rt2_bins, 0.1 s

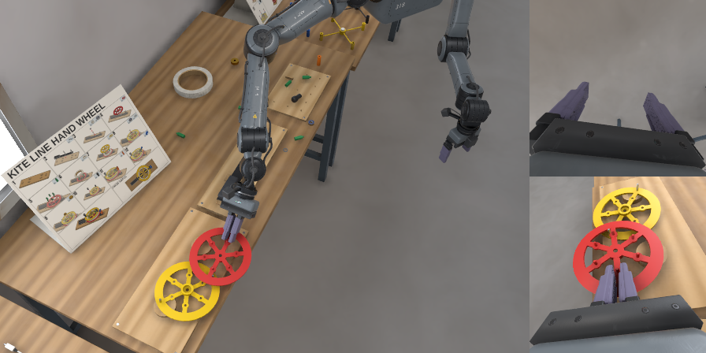R 449 -876 850, 46 -62 -64, -80 -60 0, 11. L 463 -18 743, 0 0 -100, 0 100 0, 94. Base. Camera 1114 -1108 2097, -52 27 -81, 47 88 0

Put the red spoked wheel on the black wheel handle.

0 127 135 128 128 128 128 255 128 128 128 128 128 128 0 128 128 128
